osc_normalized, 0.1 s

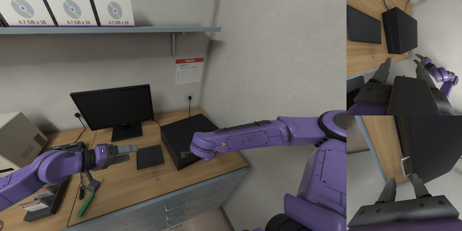R 415 -282 193, 34 -42 -84, 94 16 30, 45. L 447 63 281, 30 -82 -48, -18 -54 82, 70. Camera 133 -25 686, 76 -23 -61, -29 -96 0

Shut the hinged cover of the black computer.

done
